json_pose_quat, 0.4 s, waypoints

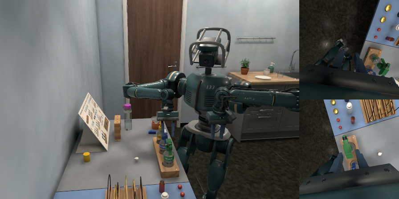R 408 -27 209, 25 23 -94, 66 -75 -1, 39. L 336 204 249, 0 0 -100, 70 -72 0, 32. Base. Camera 1259 517 753, -74 -58 -33, -62 79 1
{"right": {"position": [0.408, -0.027, 0.209], "rotation": [0.066, -0.922, -0.346, -0.162], "gripper": 0.039}, "left": {"position": [0.336, 0.204, 0.249], "rotation": [0.001, 0.927, 0.375, -0.001], "gripper": 0.032}, "base": [0.000, 0.000, 0.000]}

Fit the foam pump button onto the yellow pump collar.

{"right": {"position": [0.427, -0.096, 0.209], "rotation": [0.069, -0.988, -0.106, -0.094], "gripper": 0.042}, "left": {"position": [0.336, 0.204, 0.248]}}
